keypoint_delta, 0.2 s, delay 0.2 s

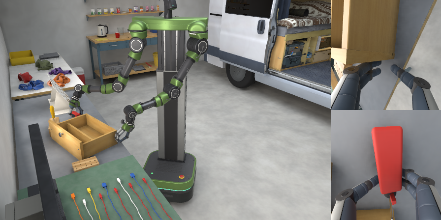R -760 1010 2000, 2 100 -5, 69 2 73, 34, tips 0 -20 140, 12 31 148, -12 31 148. L -338 1008 1616, -58 78 -24, 55 59 58, 20, tips 0 19 146, 12 -18 147, -12 -18 147. Base. Camera 1045, 0 43 90, 100 1 0

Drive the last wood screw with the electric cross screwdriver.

R509501492512499509491499488t500535481i500458481m500458481 L494499507501503504496498499t500500500i500500500m500500500 B500500500
